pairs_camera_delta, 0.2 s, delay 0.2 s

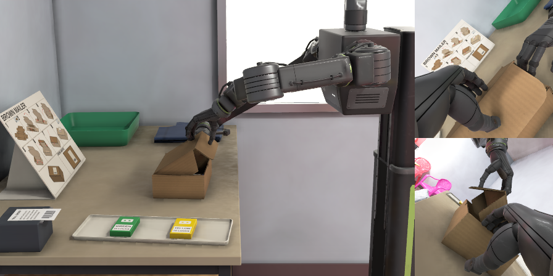R -22 58 2039, -12 91 -40, -16 -42 -90, 63, tips 12 2 105, 18 77 105, 4 77 105, -11 78 102, -23 77 91. L -19 3 1895, -16 94 31, 92 25 -30, 47, tips 13 -9 104, 18 -69 106, 3 -69 105, -10 -69 102, -23 -71 92. Base. Camera 1425, -2 -97 -25

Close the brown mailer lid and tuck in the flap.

R: position x=+0 y=+10 z=+3 rotation rx=+1.7 ry=+0.3 rz=-0.9 grip=-15 thumb thumb_x=+0 thumb_y=+0 thumb_z=+0 index index_x=+0 index_y=-2 index_z=+0 middle middle_x=+0 middle_y=-26 middle_z=-4 ring ring_x=+0 ring_y=+0 ring_z=+0 little little_x=+0 little_y=+1 little_z=-1 | L: position x=-22 y=+21 z=+8 rotation rx=+0.9 ry=-0.2 rz=+2.3 grip=+1 thumb thumb_x=+0 thumb_y=-1 thumb_z=+0 index index_x=-1 index_y=-1 index_z=-1 middle middle_x=+0 middle_y=+0 middle_z=+0 ring ring_x=+0 ring_y=+0 ring_z=+0 little little_x=+0 little_y=+0 little_z=+0 | base forward=+0 left=+0 turn_left=+0.0
